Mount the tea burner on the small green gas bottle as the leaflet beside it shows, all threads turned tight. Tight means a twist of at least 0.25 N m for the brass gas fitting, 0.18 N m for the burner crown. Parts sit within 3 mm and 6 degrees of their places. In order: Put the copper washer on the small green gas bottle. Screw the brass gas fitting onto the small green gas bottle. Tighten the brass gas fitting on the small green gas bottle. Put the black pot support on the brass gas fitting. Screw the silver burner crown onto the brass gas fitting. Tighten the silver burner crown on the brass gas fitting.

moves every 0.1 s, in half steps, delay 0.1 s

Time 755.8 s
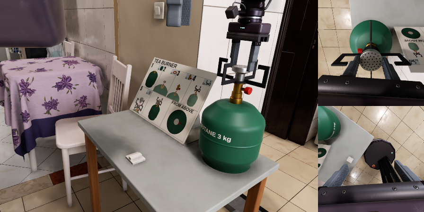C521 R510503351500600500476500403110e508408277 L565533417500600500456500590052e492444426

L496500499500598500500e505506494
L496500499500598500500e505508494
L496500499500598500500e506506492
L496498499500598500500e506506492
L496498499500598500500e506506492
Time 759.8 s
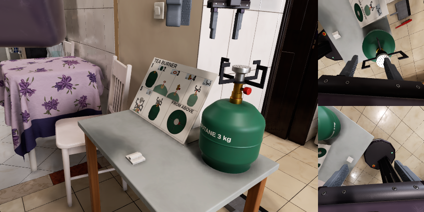C521 R510503351500600500476500403110e508408277 L550512426500600500599499515061e476428439

hold
L500498497
hold
hold
hold
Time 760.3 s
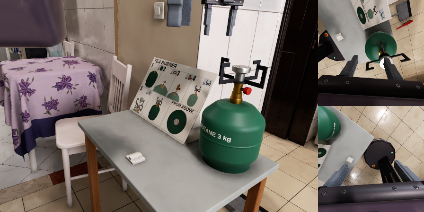C521 R510503351500600500476500403110e508408277 L547510428500600500599500515061e473426442

hold
hold
hold
hold
hold
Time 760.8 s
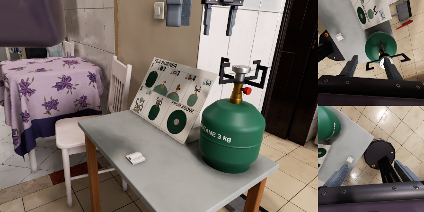C521 R510503351500600500476500403110e508408277 L547510428500600500599500515061e473426442

hold
hold
hold
hold
hold
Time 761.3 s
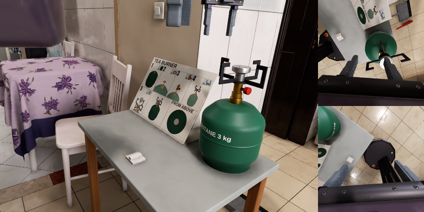C521 R510503351500600500476500403110e508408277 L547510428500600500599500515061e474426442

done
